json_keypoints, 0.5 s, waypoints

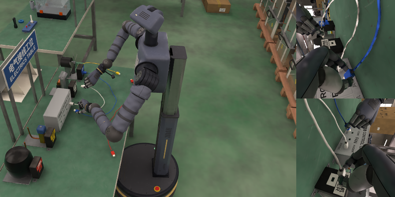R 471 -225 96, 76 -9 -64, 12 99 0, 6, tips 16 33 124, 16 62 125, 7 45 63, -10 43 56, -22 42 51. L 490 -14 49, 76 -9 -65, 12 99 0, 6, tips 15 -32 124, 15 -62 125, 6 -45 63, -10 -43 56, -22 -41 51. Base. Camera 158 1471 1481, -6 -75 -66, -100 2 7
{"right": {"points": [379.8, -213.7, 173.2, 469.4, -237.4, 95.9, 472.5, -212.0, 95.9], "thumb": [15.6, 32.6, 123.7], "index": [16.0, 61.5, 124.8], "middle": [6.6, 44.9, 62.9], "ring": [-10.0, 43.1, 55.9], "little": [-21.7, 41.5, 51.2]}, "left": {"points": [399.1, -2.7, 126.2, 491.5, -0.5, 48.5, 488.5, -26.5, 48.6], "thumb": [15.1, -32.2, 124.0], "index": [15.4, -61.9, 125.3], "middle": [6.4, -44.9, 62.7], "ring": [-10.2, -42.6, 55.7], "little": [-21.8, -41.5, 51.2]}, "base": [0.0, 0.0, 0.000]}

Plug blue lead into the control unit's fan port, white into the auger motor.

{"right": {"points": [379.8, -213.8, 173.5, 469.8, -234.8, 96.3, 472.2, -214.9, 96.2], "thumb": [17.4, 50.1, 117.5], "index": [18.6, 44.6, 118.4], "middle": [6.6, 45.1, 63.0], "ring": [-10.2, 43.4, 55.7], "little": [-21.2, 41.1, 51.8]}, "left": {"points": [397.9, -3.2, 91.5, 490.0, -4.2, 13.9, 487.7, -24.1, 14.0], "thumb": [16.1, -39.2, 122.1], "index": [16.4, -54.9, 123.3], "middle": [6.4, -44.4, 63.4], "ring": [-10.4, -42.9, 55.3], "little": [-21.3, -41.0, 51.7]}, "base": [0.1, 0.0, 0.000]}
